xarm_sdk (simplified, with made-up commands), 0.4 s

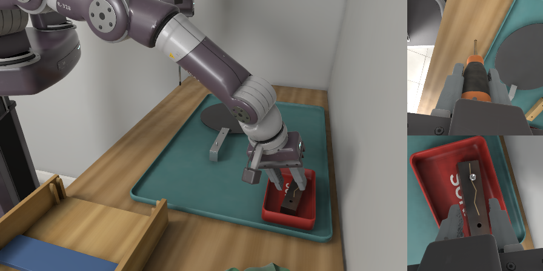R 648 -437 57, 47 10 -88, 77 -53 35, 36. L 455 69 239, 0 0 -100, 98 -22 0, 30. Base. Camera 402 -921 456, 12 86 -49, 99 -13 0
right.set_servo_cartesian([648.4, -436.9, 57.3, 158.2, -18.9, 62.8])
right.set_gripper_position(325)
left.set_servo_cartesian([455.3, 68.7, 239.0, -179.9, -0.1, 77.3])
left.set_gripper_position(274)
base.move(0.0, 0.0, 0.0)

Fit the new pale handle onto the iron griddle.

right.set_servo_cartesian([644.2, -401.4, 77.6, 161.4, -19.1, 64.0])
right.set_gripper_position(379)
left.set_servo_cartesian([454.8, 68.8, 239.5, -179.9, -0.1, 77.3])
left.set_gripper_position(188)
